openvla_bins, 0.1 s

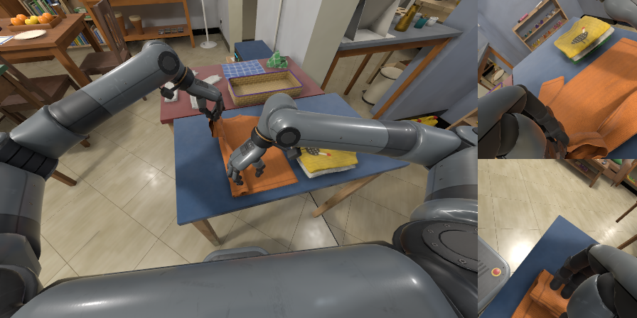R 31 55 498, 17 59 79, -95 30 -1, 41, tips 16 18 123, 26 76 125, 6 75 125, -15 76 121. L -92 -148 560, 0 57 82, -97 20 -14, 0, tips 17 -46 121, 24 -54 124, 6 -57 124, -13 -51 121. Camera 499, 0 -57 -82

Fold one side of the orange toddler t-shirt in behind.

128 128 128 128 128 128 110 128 128 128 128 128 128 128 128 128 128 128 128 122 130 128 128 128 119 0 128 128 128 128 128 128 128 128 128 128 128 128
